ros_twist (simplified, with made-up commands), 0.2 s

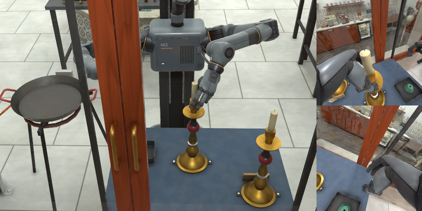R 653 -228 265, 3 25 -97, 100 -9 1, 40, tips 17 18 124, 26 75 125, 6 75 125, -13 41 67. L 631 53 358, -4 -47 -88, -100 8 0, 65, tips 17 -7 123, 27 -87 124, 6 -89 125, -13 -40 64. Base. Camera 1890 -50 1314, -79 -3 -61, -1 100 -3

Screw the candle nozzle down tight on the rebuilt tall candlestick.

right_twist: {linear: {x: 0.001, y: -0.004, z: 0.000}, angular: {x: 0.00, y: 0.00, z: 0.00}}
right_gripper: {position: 0.040}
right_thumb: {thumb_x: 0.000, thumb_y: 0.000, thumb_z: 0.000}
right_index: {index_x: 0.000, index_y: 0.000, index_z: 0.000}
right_middle: {middle_x: 0.000, middle_y: 0.000, middle_z: 0.000}
right_ring: {ring_x: 0.000, ring_y: 0.000, ring_z: 0.000}
left_twist: {linear: {x: 0.003, y: 0.051, z: 0.020}, angular: {x: 0.00, y: 0.00, z: 0.00}}
left_gripper: {position: 0.069}
left_thumb: {thumb_x: 0.000, thumb_y: 0.000, thumb_z: 0.000}
left_index: {index_x: 0.000, index_y: 0.006, index_z: 0.003}
left_middle: {middle_x: 0.000, middle_y: 0.010, middle_z: 0.000}
left_ring: {ring_x: 0.001, ring_y: 0.000, ring_z: 0.006}
cmd_vel: {linear: {x: 0.000, y: 0.000}, angular: {z: -0.01}}
